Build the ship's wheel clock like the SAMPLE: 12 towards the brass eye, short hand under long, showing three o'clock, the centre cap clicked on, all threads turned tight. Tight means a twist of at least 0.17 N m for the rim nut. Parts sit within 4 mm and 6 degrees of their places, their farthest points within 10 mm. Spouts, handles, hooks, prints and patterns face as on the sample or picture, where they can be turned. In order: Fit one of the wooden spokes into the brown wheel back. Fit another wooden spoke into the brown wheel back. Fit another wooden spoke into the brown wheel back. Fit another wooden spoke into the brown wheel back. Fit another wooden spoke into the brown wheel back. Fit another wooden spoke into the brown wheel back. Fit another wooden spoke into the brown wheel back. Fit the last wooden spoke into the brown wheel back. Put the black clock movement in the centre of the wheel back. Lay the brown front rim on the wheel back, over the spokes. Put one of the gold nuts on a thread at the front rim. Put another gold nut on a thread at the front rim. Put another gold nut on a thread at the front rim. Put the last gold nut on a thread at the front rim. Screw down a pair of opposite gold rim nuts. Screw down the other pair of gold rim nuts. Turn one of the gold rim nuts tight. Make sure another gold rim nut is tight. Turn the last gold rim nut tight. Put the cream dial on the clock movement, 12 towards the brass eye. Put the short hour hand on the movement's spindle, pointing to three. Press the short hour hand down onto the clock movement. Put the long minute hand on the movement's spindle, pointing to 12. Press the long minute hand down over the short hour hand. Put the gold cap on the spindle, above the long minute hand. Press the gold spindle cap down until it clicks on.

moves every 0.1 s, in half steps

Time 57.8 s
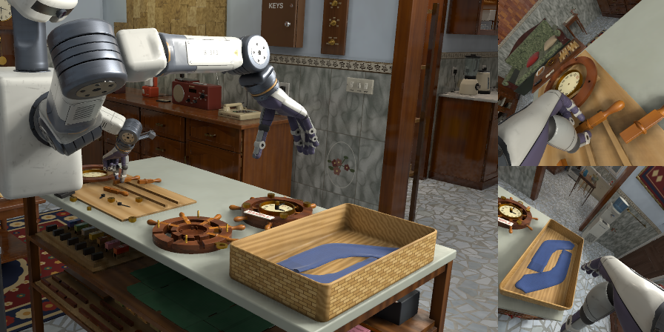C515 R519560527500600500584500555096t515488623i521606624m504606625r487607622l472604602e442513452 L384640738500600500571500430009t515470624i516436625m507457574r490460566l479461560e331554699

L500514500t500496500i500505500
Lt499496500i500505500
Lt499496500i500505500
Lt500496500
Lt501497499i501504499
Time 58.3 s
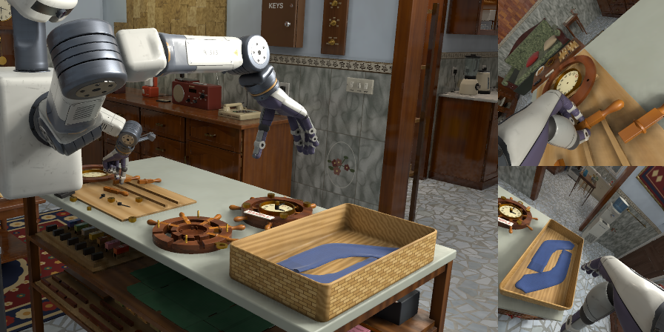C515 R519560526500600500584500555096t515488623i521606624m504606625r487607622l472604602e442513452 L384641738500600500571500430003t515466625i515440626m507457574r490460566l479461560e331555699

Lt501493497i501509497m500500498r500500498l500499498
Lt501489496i502512495m500500497r500500497l501500497
L500490500i502511496m500500497r500500497l501499497
L500474500t501488496m500500497r500500497l501499497
L506454489500514500500m500500497r500500497
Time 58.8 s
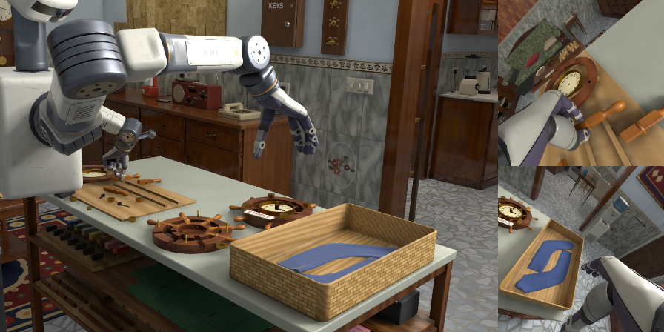C515 R519560527500600500584500555096t515488623i521606624m504606625r487607622l472604602e442513452 L384638738500600500571500429002t515466624i516442625m507457570r490460562l479460556e331554699

L514440470500536500500m500500497r500500497l500500498
L526442446500558500500
L538460421500572500500t501489497m500500497r500500497l500500498
L545482406500580500500
L549496398501580498500m500500497r500499498l500499498
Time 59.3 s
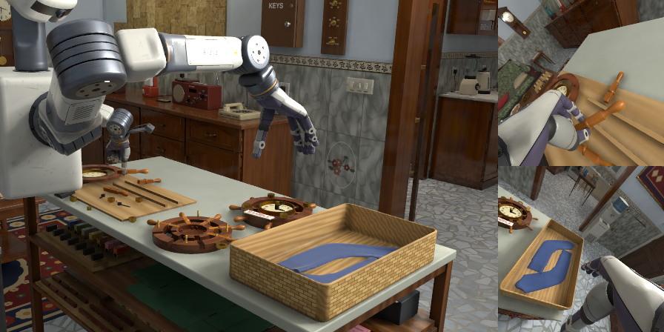C515 R519560526500600500584500555096t515488623i521606624m504606625r487607622l472604602e442513452 L393628721500600501522501403002t515466624i516442625m507456566r490460558l479460553e320552696

L549500401501578498500
L549502401500578500500m500499498r499499499l500499499
L549502401498580499500
L546500401498580499500e496498499
L548500402498580499500m500499499r500499499e500496503
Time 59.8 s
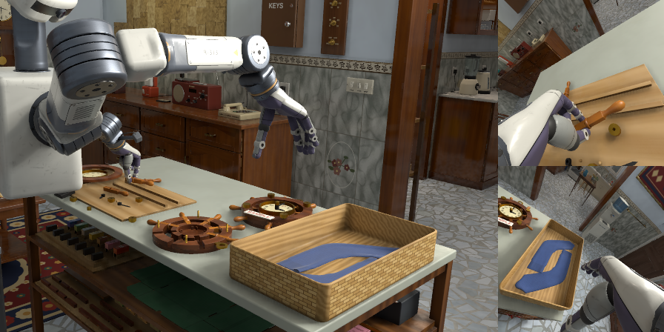C515 R519560527500600500584500555096t515488623i521606624m504606625r487607622l472604602e442513452 L404628699501600501462501407003t515466624i516442625m507455564r490459557l478459552e317553695

L549500401500580497500e509496505
L549502401498578499500
L549500401498580499500
L549500401498580499500
L549500404498578499500
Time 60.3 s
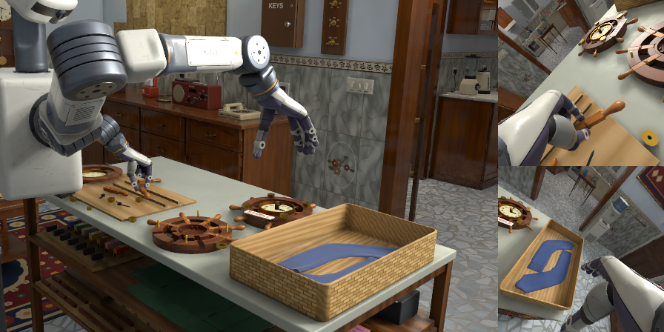C515 R519560527500600500584500555096t515488623i521606624m504606625r487607622l472604602e442513452 L418628671502600500409502459003t515466624i516442625m507455563r490458556l478459551e323552697

L549500401498580499500e565490519
L551500402498578499500e578482514
L551500402497578500500e594476514
L551502402497578500500e601478512
L551500402497580500500e613478504
